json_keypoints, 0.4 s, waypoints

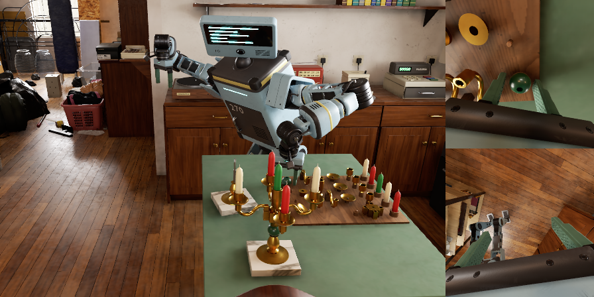R 320 -388 234, 0 0 -100, 0 -100 0, 110. L 322 484 26, -17 -12 -98, 56 -83 0, 49. Base. Camera 1362 1376 702, -58 -72 -38, -78 63 1
{"right": {"points": [320.1, -388.0, 353.7, 320.1, -323.0, 233.7, 320.0, -453.0, 233.7]}, "left": {"points": [342.9, 498.6, 142.8, 341.3, 455.2, 25.7, 302.7, 512.8, 25.4]}, "base": [0.0, 0.0, 0.000]}

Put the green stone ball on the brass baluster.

{"right": {"points": [320.1, -388.1, 353.7, 320.1, -323.1, 233.7, 320.0, -453.1, 233.7]}, "left": {"points": [343.1, 498.0, 137.4, 330.3, 471.9, 20.1, 314.0, 496.2, 20.1]}, "base": [-0.1, 0.0, 0.000]}
